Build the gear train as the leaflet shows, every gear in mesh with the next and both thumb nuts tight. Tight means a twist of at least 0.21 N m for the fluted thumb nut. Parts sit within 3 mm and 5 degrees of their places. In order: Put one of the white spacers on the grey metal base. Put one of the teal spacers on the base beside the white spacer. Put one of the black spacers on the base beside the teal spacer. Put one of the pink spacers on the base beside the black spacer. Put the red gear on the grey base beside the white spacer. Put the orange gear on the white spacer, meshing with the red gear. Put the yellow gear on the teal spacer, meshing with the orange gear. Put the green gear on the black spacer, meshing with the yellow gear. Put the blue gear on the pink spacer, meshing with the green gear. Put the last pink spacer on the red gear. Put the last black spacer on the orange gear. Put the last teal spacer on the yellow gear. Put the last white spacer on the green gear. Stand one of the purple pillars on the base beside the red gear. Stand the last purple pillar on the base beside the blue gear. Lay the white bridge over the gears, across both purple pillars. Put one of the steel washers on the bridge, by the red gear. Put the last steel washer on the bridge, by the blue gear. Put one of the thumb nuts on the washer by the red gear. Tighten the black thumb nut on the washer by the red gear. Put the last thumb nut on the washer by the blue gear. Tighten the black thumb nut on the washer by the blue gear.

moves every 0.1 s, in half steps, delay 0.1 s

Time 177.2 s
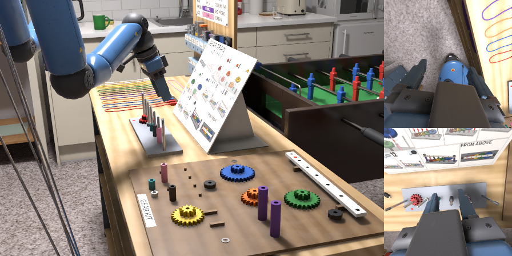C520 R481600588532594513537501407045e429566508 L373599689501600500595499468094e365563613

R553502402
R553504402498498499500
R552506401
R552510401
R553514402500498500500
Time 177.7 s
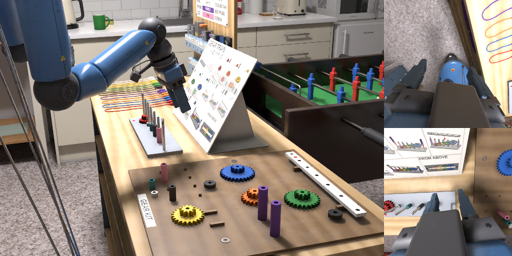C520 R495602560531594514539500408045e423567496 L373599689501600500595499468094e365563613

R552516404
R552514404498498499500
R553514402498498499500
R553514402
R553514402
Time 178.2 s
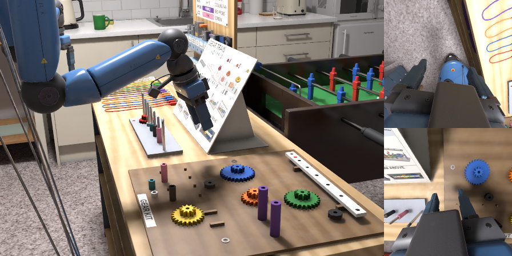C520 R510606533531594515541501409045e420567494 L372599689501600500595499468094e365563613

R553516402498498499500
R554516400
R554514400498498499500
R554514400
R554514405
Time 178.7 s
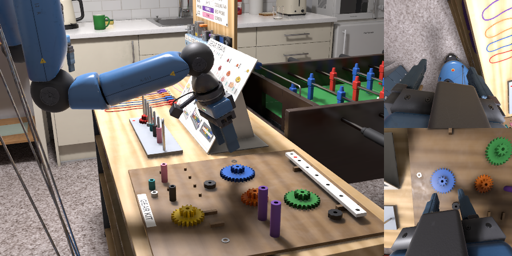C520 R524610506531594515543500410045e428567495 L372599689501600500595499468094e365563613

R549516411499498502500
R540518425
R530520448
R518516471498500499500
R506508489
